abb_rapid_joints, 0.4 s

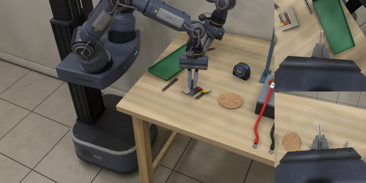R joints -19 45 -13 78 -36 65 -74, 570 -221 863, 7 -36 -93, -98 -18 -1, 10. L joints -15 56 -2 56 0 86 58, 550 38 876, -29 -24 -93, -65 76 1, 10. Torso joints 418. Camera 850 -1216 1714, -36 67 -65, 91 41 -8
T_ROB_R: MoveAbsJ [-18.7,44.7,-13.0,78.1,-36.1,65.1,-74.0], vmax, fine, tool0;
T_ROB_R: g_MoveTo 9.6;
T_ROB_L: MoveAbsJ [-15.4,56.1,-1.9,56.0,0.4,85.5,57.9], vmax, fine, tool0;
T_ROB_L: g_MoveTo 9.6;
Set_torso [417.6];

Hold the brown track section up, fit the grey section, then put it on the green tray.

T_ROB_R: MoveAbsJ [-19.4,52.2,-17.2,63.8,-23.9,82.2,-48.3], vmax, fine, tool0;
T_ROB_R: g_MoveTo 0.0;
T_ROB_L: MoveAbsJ [-17.7,47.6,-7.7,71.1,9.0,66.4,85.9], vmax, fine, tool0;
T_ROB_L: g_MoveTo 0.2;
